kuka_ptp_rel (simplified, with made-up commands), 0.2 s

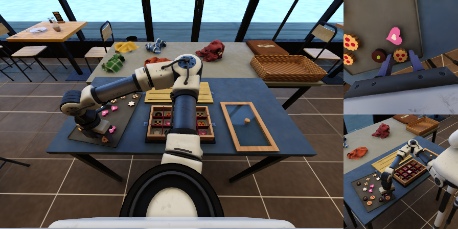R joints 14 103 -93 123 -80 80 123, 509 302 9, -1 0 -100, -26 -97 0, 44. Torso joints 592. Base. Head 0 52. Camera 246 0 511, 62 0 -78, 0 -100 0

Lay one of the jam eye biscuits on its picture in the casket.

GRIP(40.7)
